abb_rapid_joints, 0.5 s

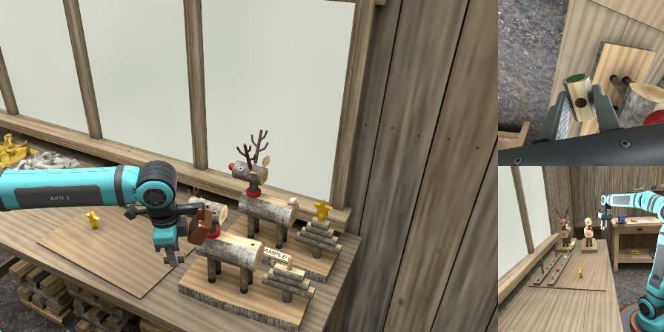R joints 52 -9 98 4 85 3, 394 -403 210, 11 -2 -99, 82 56 8, 29. Base. Camera -168 -979 930, 73 47 -50, 55 -84 1
MoveAbsJ [52.3,-8.8,98.4,4.4,85.2,3.5], vmax, fine, tool0;
g_MoveTo 29.3;
Set_base [0.0,0.0,0.0];

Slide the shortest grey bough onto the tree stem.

MoveAbsJ [53.0,5.8,80.3,2.5,90.6,17.7], vmax, fine, tool0;
g_MoveTo 25.3;
Set_base [0.0,0.1,0.0];
